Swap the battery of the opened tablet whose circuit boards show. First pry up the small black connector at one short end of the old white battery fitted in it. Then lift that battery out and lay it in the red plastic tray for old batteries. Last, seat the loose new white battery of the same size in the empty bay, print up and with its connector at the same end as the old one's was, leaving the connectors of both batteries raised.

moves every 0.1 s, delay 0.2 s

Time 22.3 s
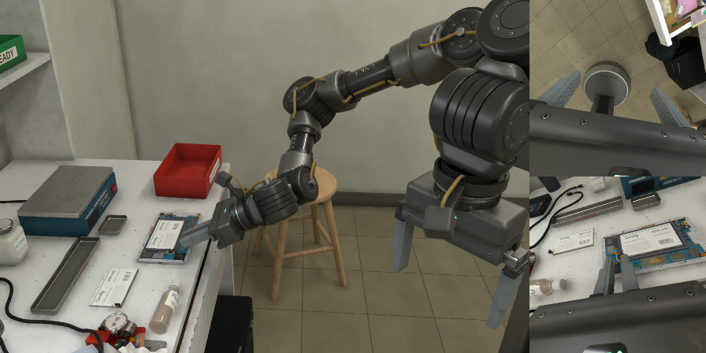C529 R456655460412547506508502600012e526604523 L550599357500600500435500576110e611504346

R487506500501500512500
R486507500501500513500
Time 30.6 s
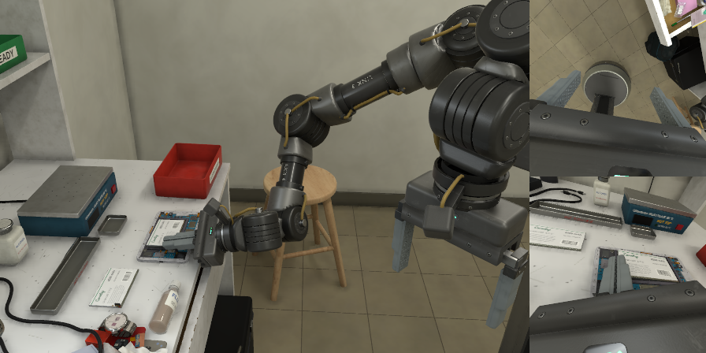C529 R446658462405527518506461592001e520608506 L550599357500600500435500576110e611504346

R500500491497500500500
R500500493
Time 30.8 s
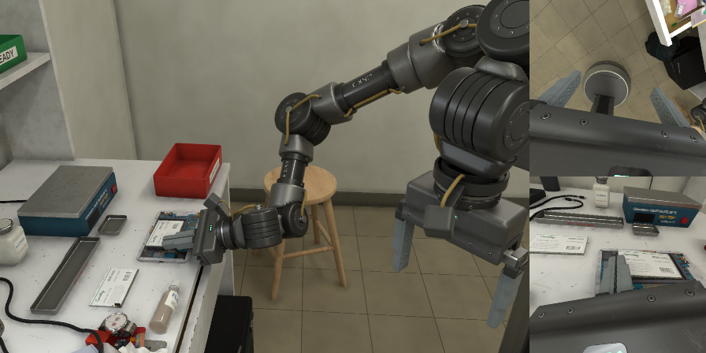C529 R445658461405528516507470595001e521608507 L550599357500600500435500576110e611504346

R500501496
hold
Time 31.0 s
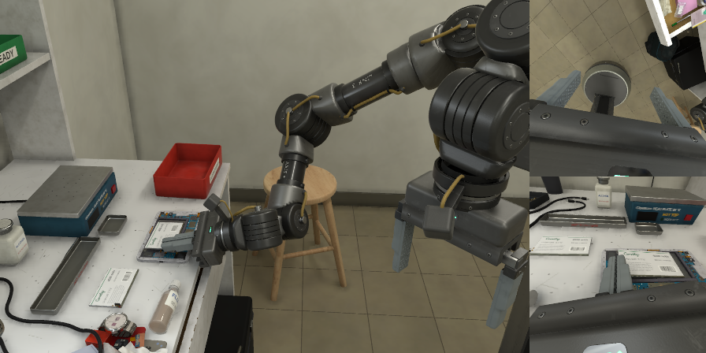C529 R445658459405528515507472596001e521608506 L550599357500600500435500576110e611504346

hold
hold
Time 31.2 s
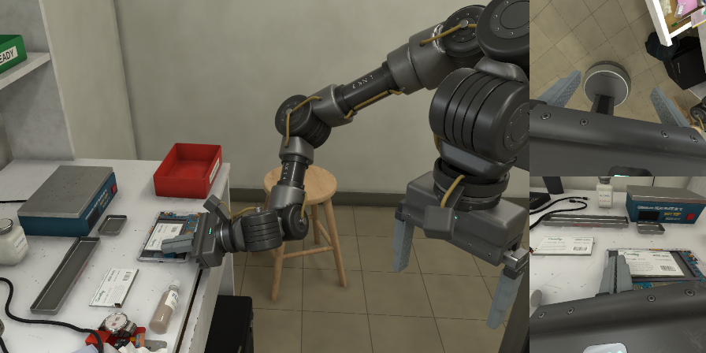C529 R445658458405528515507473596001e521609506 L550599357500600500435500576110e611504346

R500499500500500500514
hold
hold
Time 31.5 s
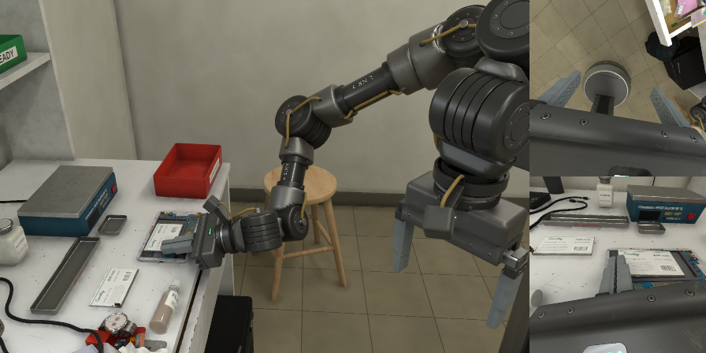C529 R445658458405528515507473596001e521609506 L550599357500600500435500576110e611504346

hold
R500500500500500499540
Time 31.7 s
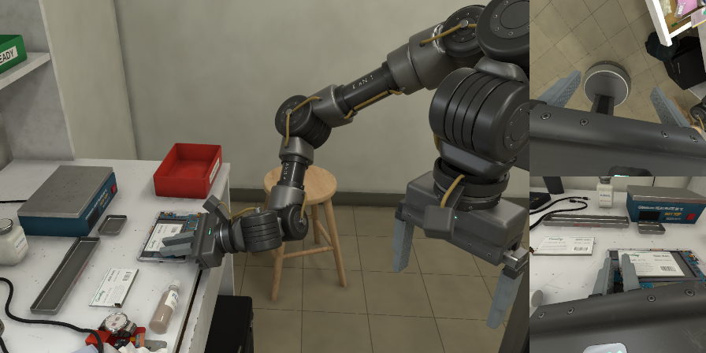C529 R445658458405528515507473596015e521609506 L550599357500600500435500576110e611504346

R500499501499501497540
R500497502496502494540
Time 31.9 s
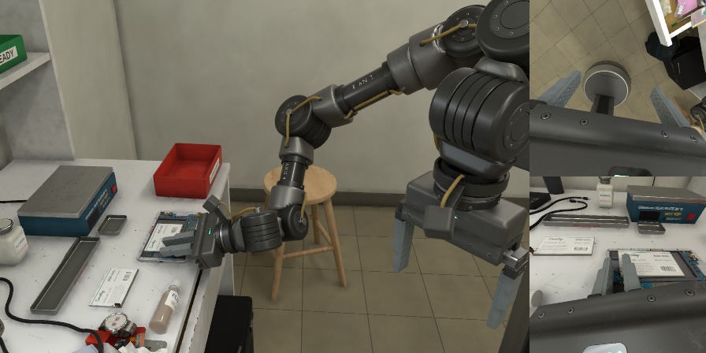C529 R445658458405529515507473596022e521609506 L550599357500600500435500576110e611504346

R499496502494502489540
R499495503493502486540
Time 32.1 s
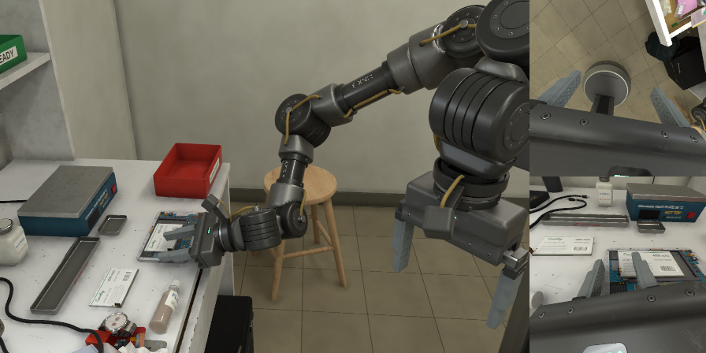C529 R445658458406531515507473596051e521608507 L550599357500600500435500576110e611504346

R499495505494502486540
R499496507494502486535e519512520
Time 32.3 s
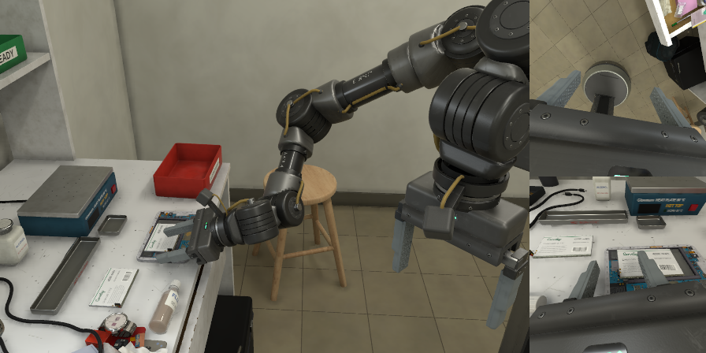C529 R445657458410540515507477597068e522607511 L550599357500600500435500576110e611504346

R499498508494501486500e521520511
R498498510495501486500
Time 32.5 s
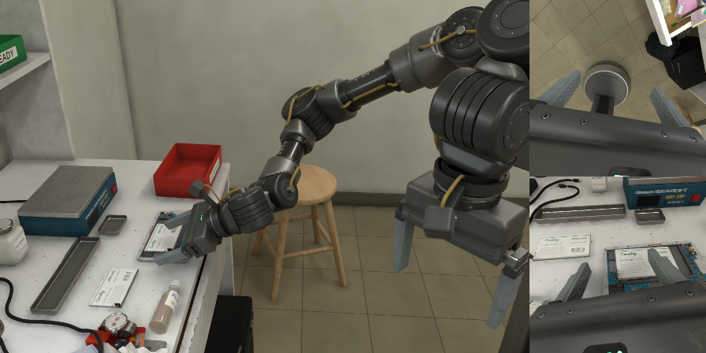C529 R445657460414549515506481598097e525608516 L550599357500600500435500576110e611504346

R499500511495501485500
R498499514494502484500
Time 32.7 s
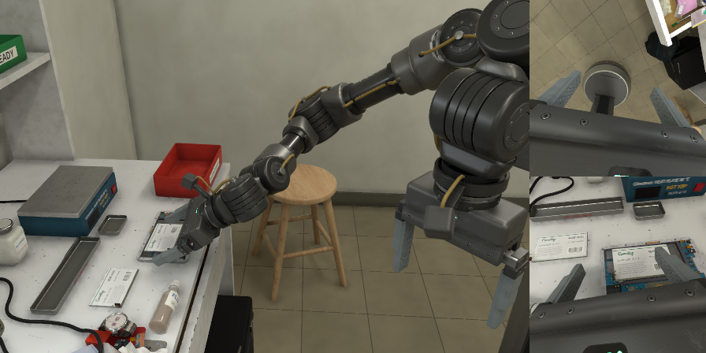C529 R444656461420558514505484599110e529612519 L550599357500600500435500576110e611504346

R498500516494503483500
R499500516494503482500
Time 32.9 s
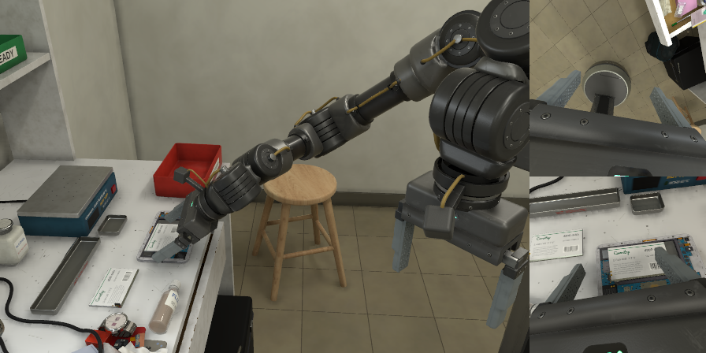C529 R444656463426567512505488599110e534619516 L550599357500600500435500576110e611504346

R499501514494502482500
R499501513493502483500
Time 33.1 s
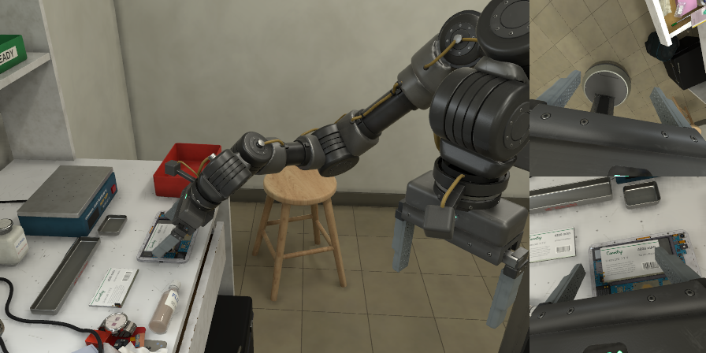C529 R444657467435576510505491599110e538627508 L550599357500600500435500576110e611504346

R500500510494502485500
R500499506496502489500
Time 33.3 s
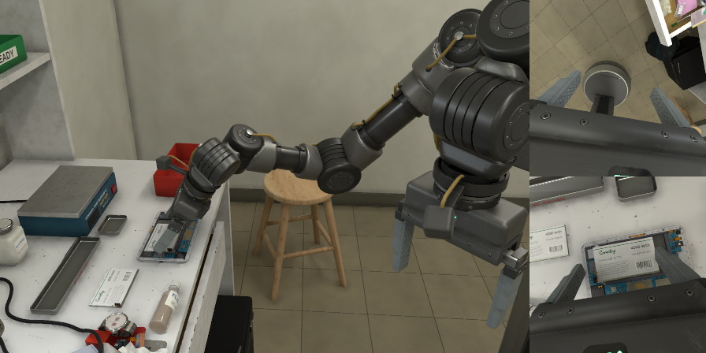C529 R444657470446584507505496600110e539631497 L550599357500600500435500576110e611504346

R499498504498501493500
hold
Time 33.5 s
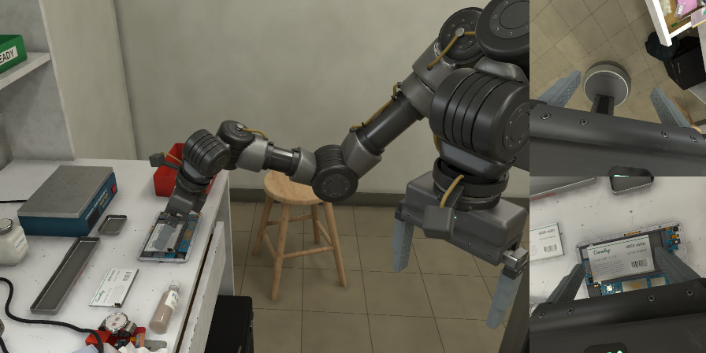C529 R444658472454589503506499600110e536631487 L550599357500600500435500576110e611504346

hold
hold
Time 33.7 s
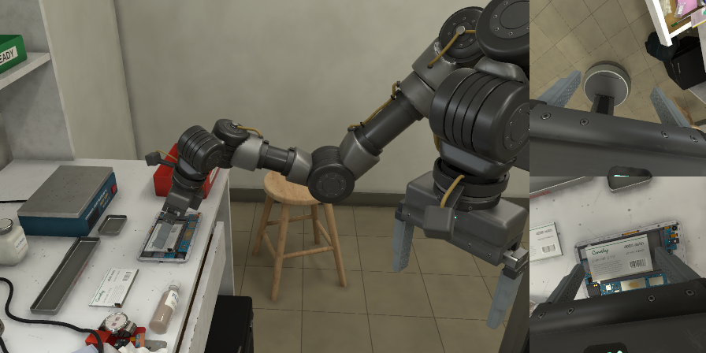C529 R444657473458591502507501600110e534630484 L550599357500600500435500576110e611504346

hold
hold
R500498500
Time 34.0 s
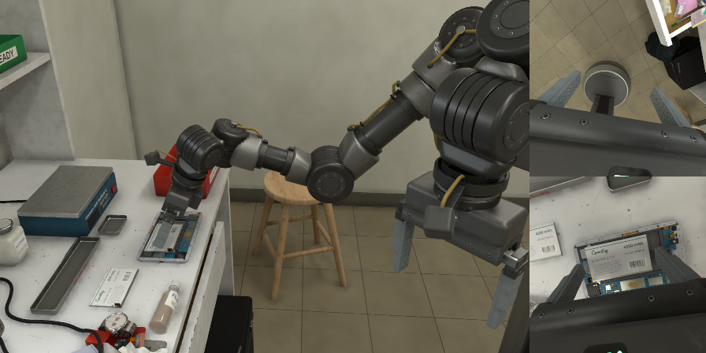C529 R444657473458591503507500600110e534629483 L550599357500600500435500576110e611504346

hold
R500499499
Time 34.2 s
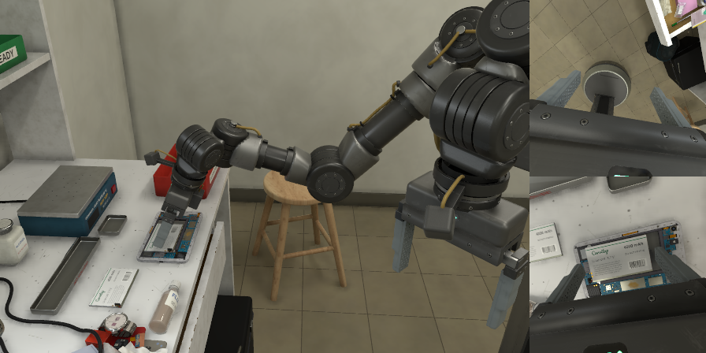C529 R444657473458591503507500600110e534629483 L550599357500600500435500576110e611504346

hold
hold
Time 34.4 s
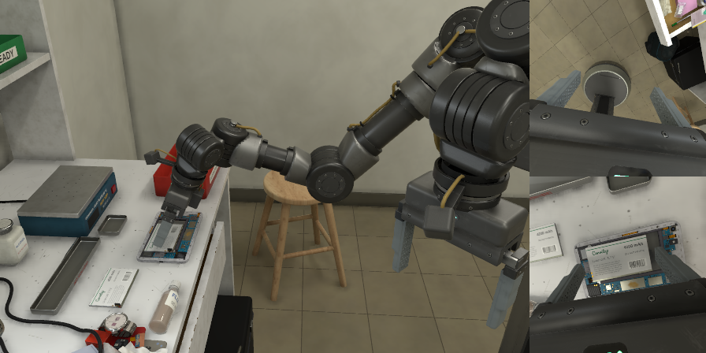C529 R444657473458591503507500600110e534629483 L550599357500600500435500576110e611504346

hold
R499500501499500500500
R497502501498500500500
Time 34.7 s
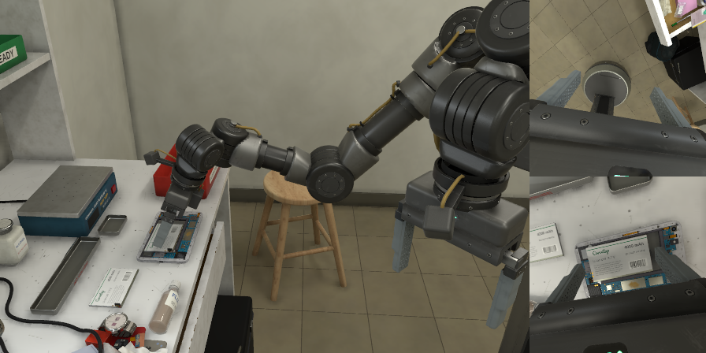C529 R444657472458591503507500600110e534629483 L550599357500600500435500576110e611504346

R495503502497500500500
R495505502496500501500
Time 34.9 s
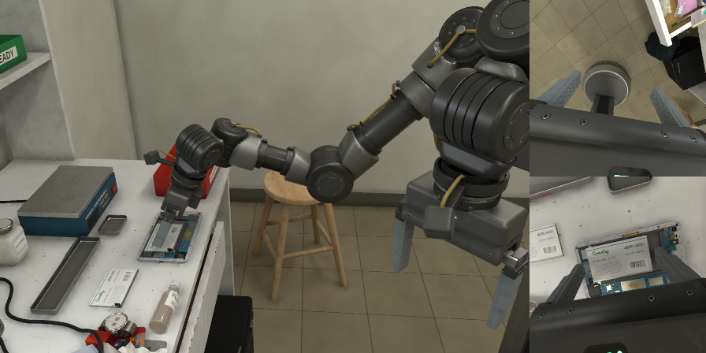C529 R443657473458591502507501600110e533629483 L550599357500600500435500576110e611504346

R495506502495500501500
R496506502496500500500
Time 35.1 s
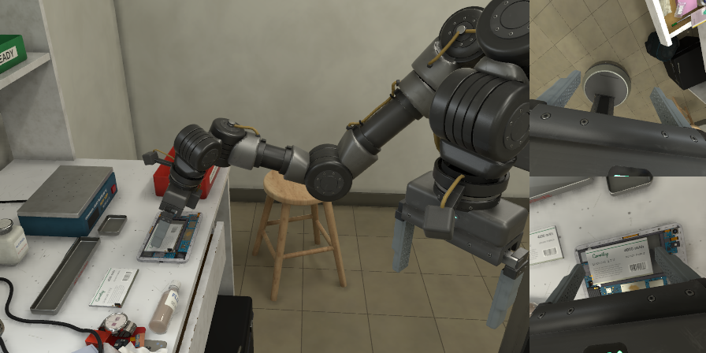C529 R442658473458591500507503600110e533628484 L550599357500600500435500576110e611504346

R497504501
R499504500
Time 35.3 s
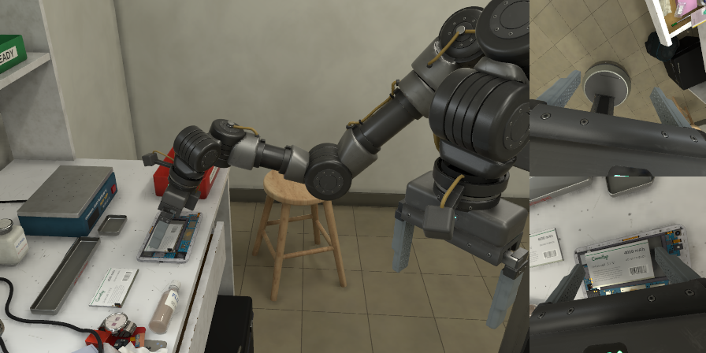C529 R441659473457590497507507600110e533628485 L550599357500600500435500576110e611504346

R500503499
R500502499
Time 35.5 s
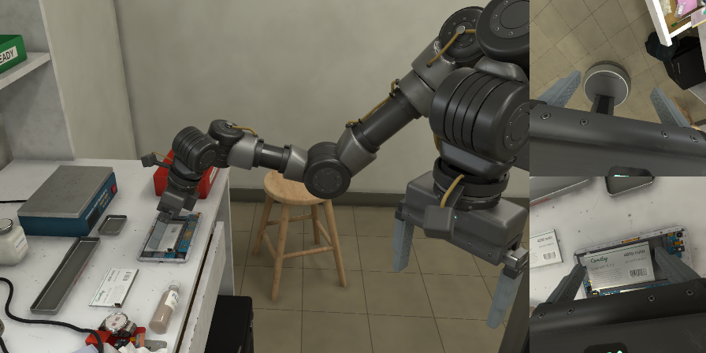C529 R441660473458590496507508599110e532628486 L550599357500600500435500576110e611504346

R500501498
R500501498
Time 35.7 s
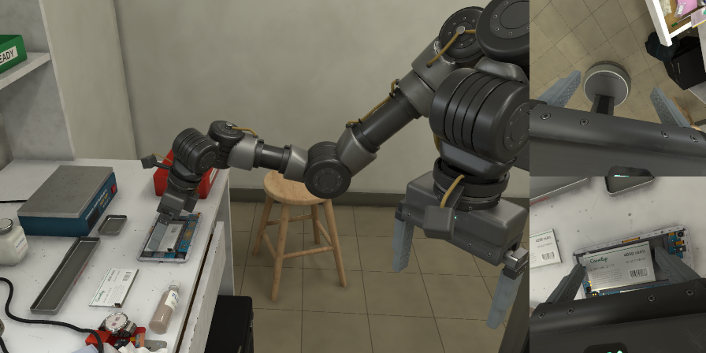C529 R441661473458590496507508599110e533628486 L550599357500600500435500576110e611504346

R500501498502500500500
R501501499503500500500
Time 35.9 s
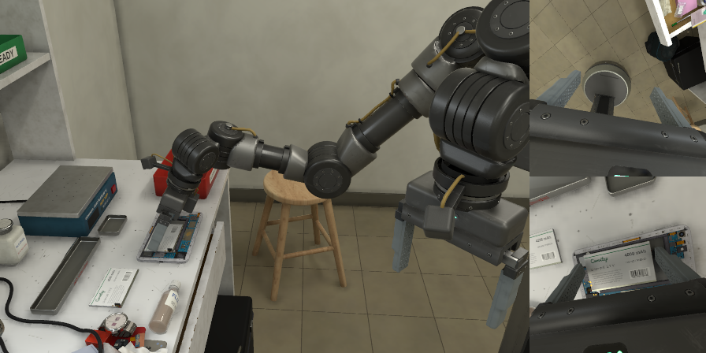C529 R440661473458590496507508599110e533628486 L550599357500600500435500576110e611504346

R501502500503500500500
R500502500502500500500
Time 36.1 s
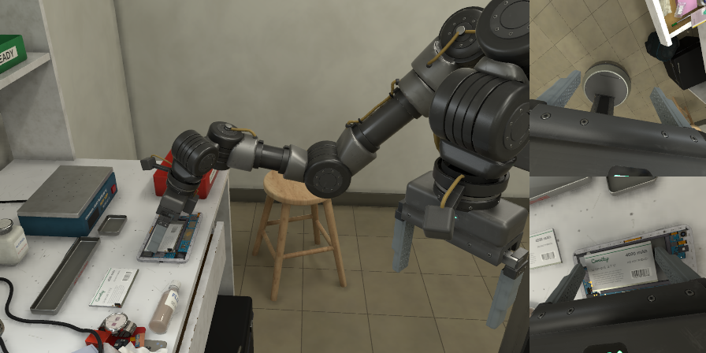C529 R440661473458591498507506600110e533628487 L550599357500600500435500576110e611504346

hold
hold
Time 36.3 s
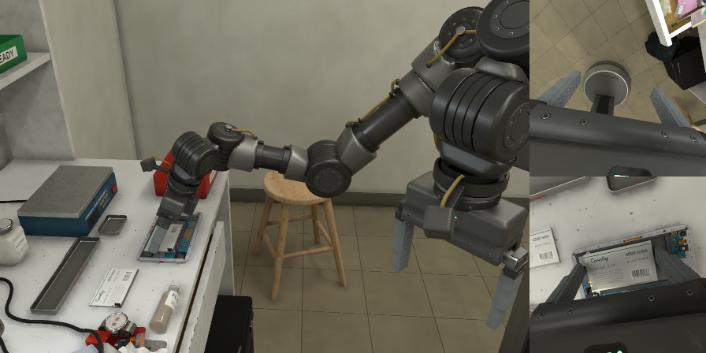C529 R441662473458591499507504600110e533628487 L550599357500600500435500576110e611504346

hold
R501500500500500500496
hold
R500500500500500500496
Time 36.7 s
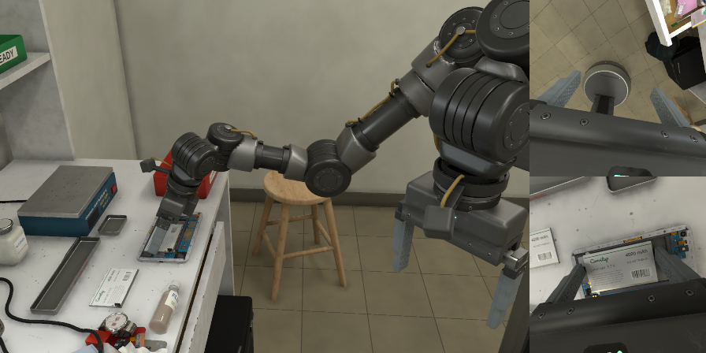C529 R440662473458591500507504600110e533628488 L550599357500600500435500576110e611504346

R500500500500500500496
hold
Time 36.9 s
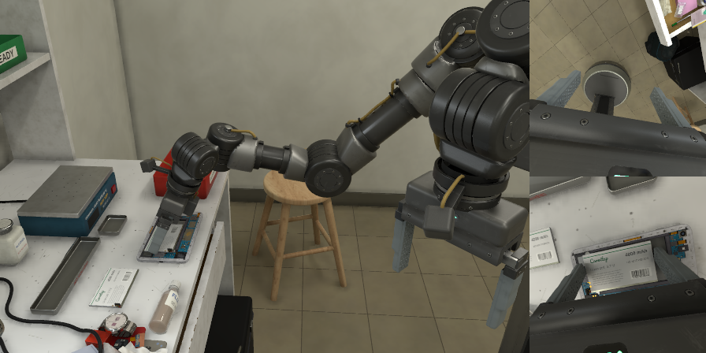C529 R441662473458591500507504600107e533628488 L550599357500600500435500576110e611504346

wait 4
R501501500
hold
hold
R500499500
R500496501
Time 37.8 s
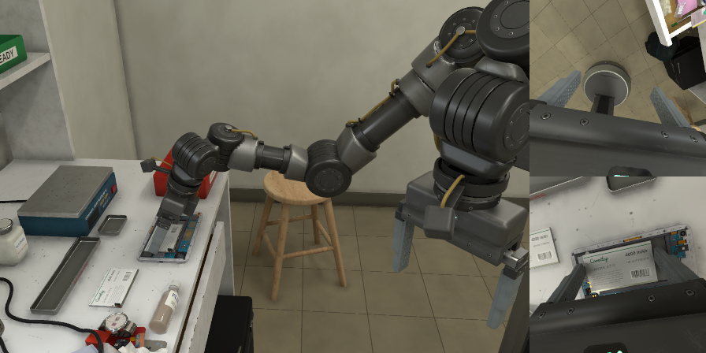C529 R441662473457590500507504600107e533628488 L550599357500600500435500576110e611504346

R501490506
R501485513501500500500
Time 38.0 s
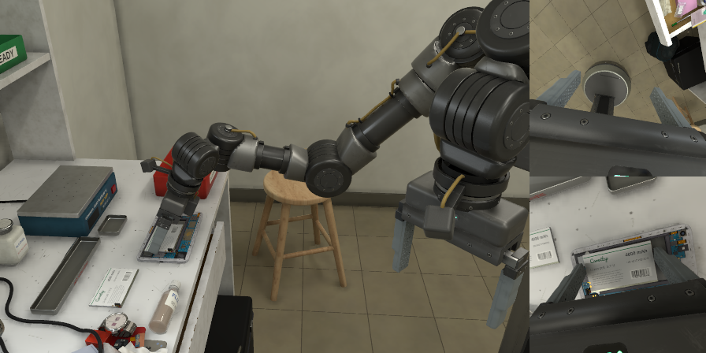C529 R441662473458591500507504600107e533628488 L550599357500600500435500576110e611504346

R502481523
R503478532501501500500
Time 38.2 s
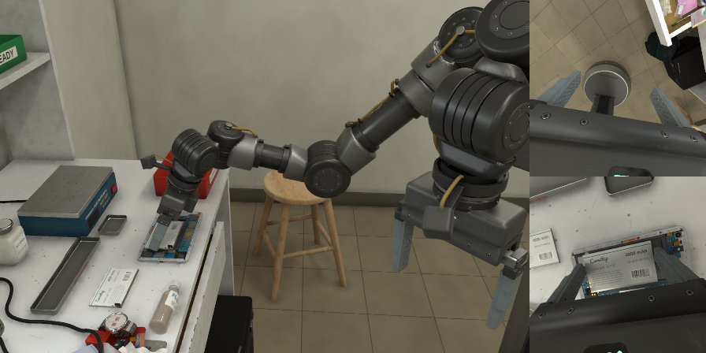C529 R441660474458591500507504600107e533628487 L550599357500600500435500576110e611504346

R504477538
R504477540501502500500
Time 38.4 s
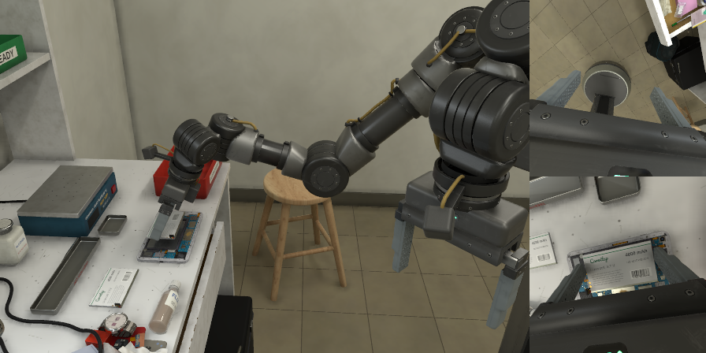C529 R441656480457591500507503600107e532627486 L550599357500600500435500576110e611504346

R503479542
R503481544501502500500
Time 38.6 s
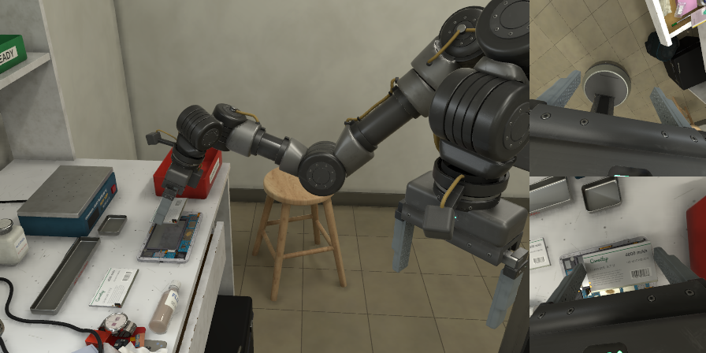C529 R442651488457590501508503600107e531626485 L550599357500600500435500576110e611504346

R504486548
R505492549501502499500
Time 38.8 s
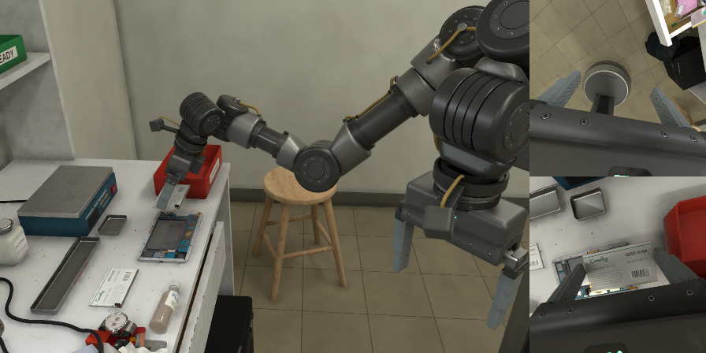C529 R443647496457590502509502600107e529625485 L550599357500600500435500576110e611504346

R505496552
R505498552501502500500
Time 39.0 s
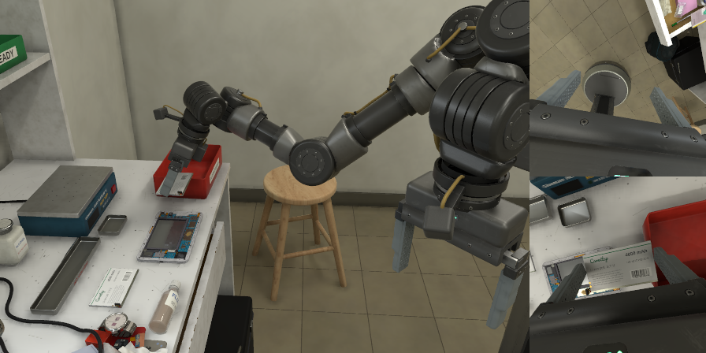C529 R443645506457590502510502599107e527622486 L550599357500600500435500576110e611504346

R505498552
R505498551501502500500
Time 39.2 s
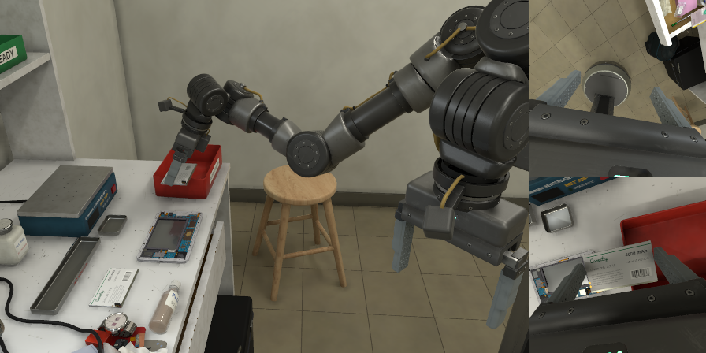C529 R444644517458591503511502599107e526621491 L550599357500600500435500576110e611504346

R504498549e505492534
R504498545501502500500e506493532
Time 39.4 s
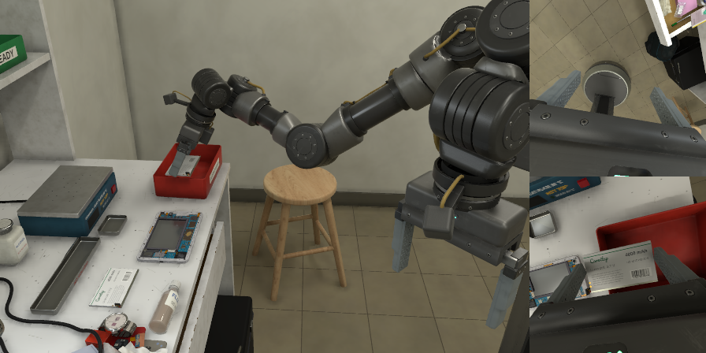C529 R445644527458591504512501599107e526619498 L550599357500600500435500576110e611504346

R503499534
R503499521
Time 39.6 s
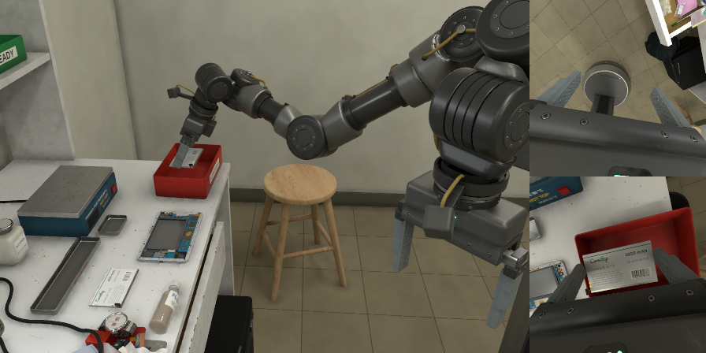C529 R446644537458591505513501599107e527617506 L550599357500600500435500576110e611504346

R501499509
hold
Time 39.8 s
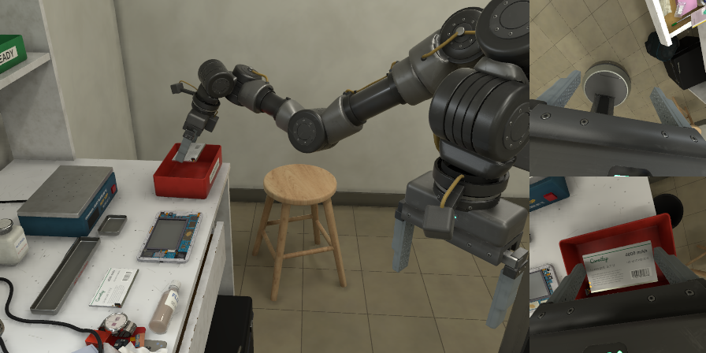C529 R447644544458591506514501599107e528616511 L550599357500600500435500576110e611504346

hold
hold
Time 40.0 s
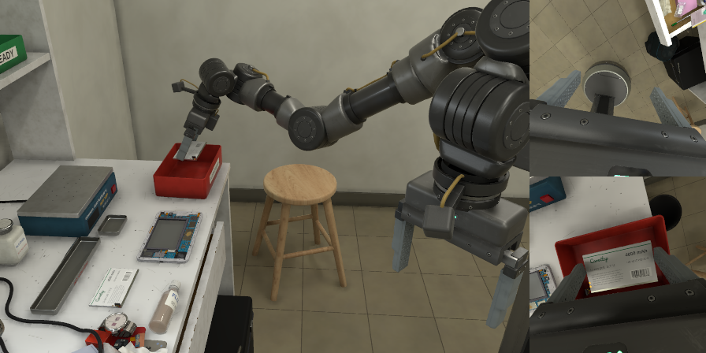C529 R447644545458591506514500599107e528615513 L550599357500600500435500576110e611504346

R500503498
R500507496
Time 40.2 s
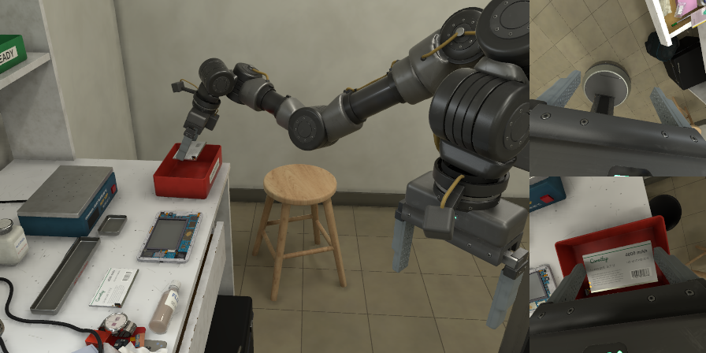C529 R447644545458591506514500599107e528615513 L550599357500600500435500576110e611504346

R499515494500499500500
R499521493500498500500
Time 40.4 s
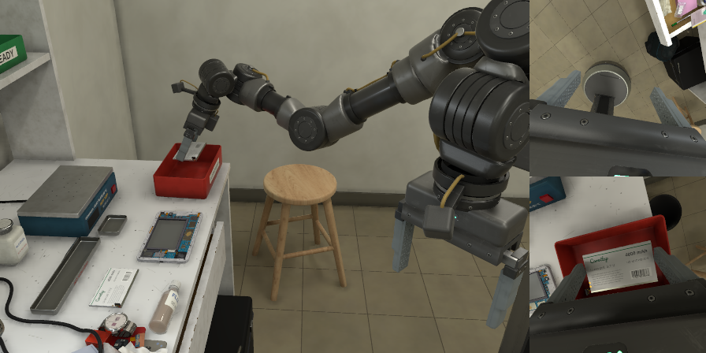C529 R447645545458591506514500599107e529615514 L550599357500600500435500576110e611504346

R499527495
R500529496
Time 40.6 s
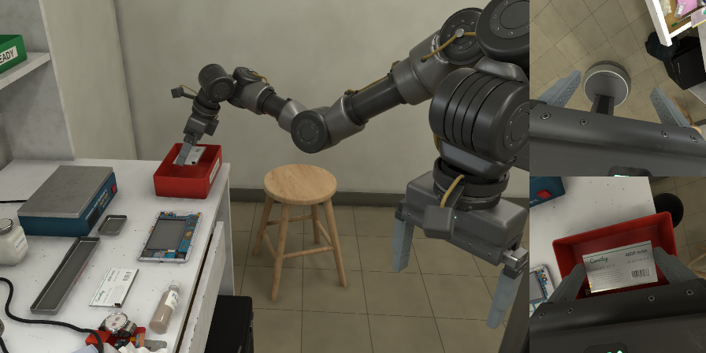C529 R446648544458591506514500599107e530616514 L550599357500600500435500576110e611504346

R500525499
R500521499
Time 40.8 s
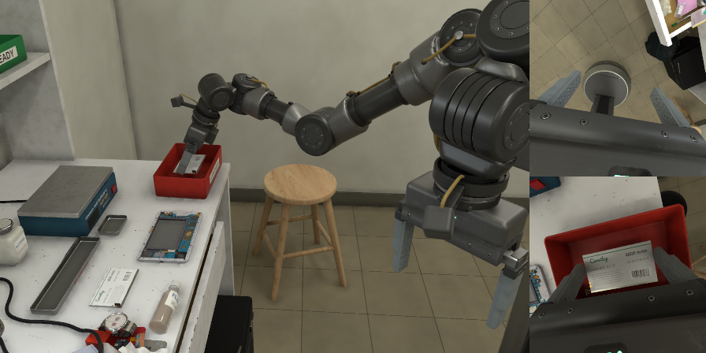C529 R446654543459591505513500599107e533618516 L550599357500600500435500576110e611504346

R500513500
R501507500
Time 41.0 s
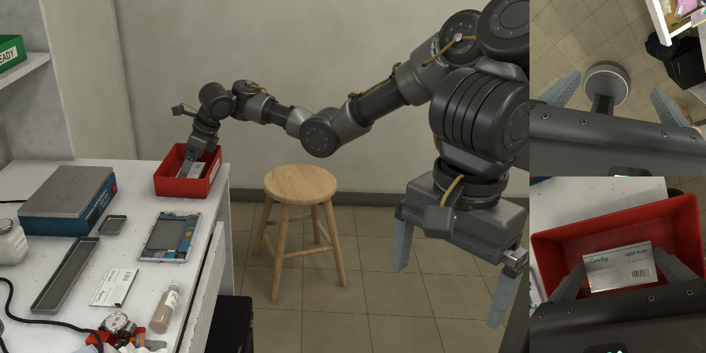C529 R446659542458591505513500599107e535620518 L550599357500600500435500576110e611504346

R501503500
R500502500
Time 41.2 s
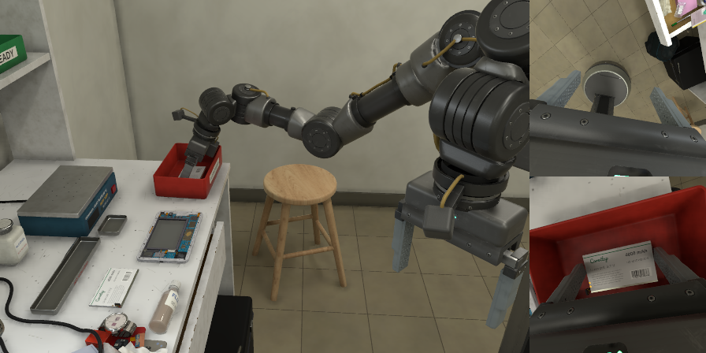C529 R446662542458591505513500599107e536620519 L550599357500600500435500576110e611504346

hold
R500500500500500500514
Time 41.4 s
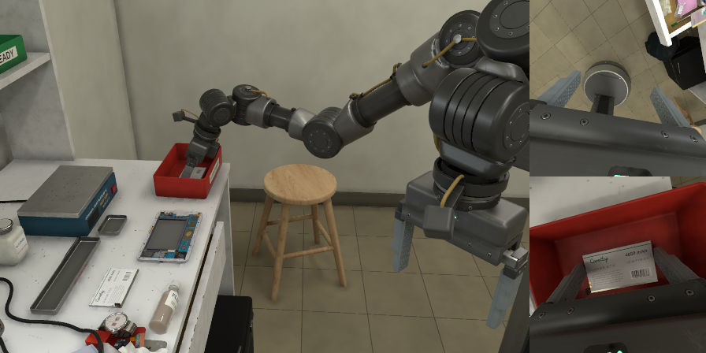C529 R446662542458591505513500599107e537621519 L550599357500600500435500576110e611504346

hold
hold
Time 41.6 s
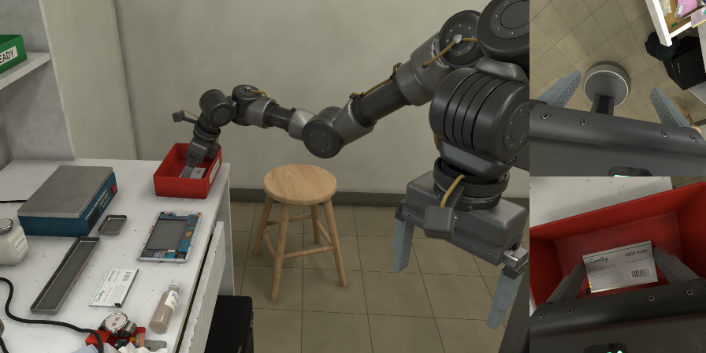C529 R446663542458591505513500599107e537620519 L550599357500600500435500576110e611504346

hold
hold
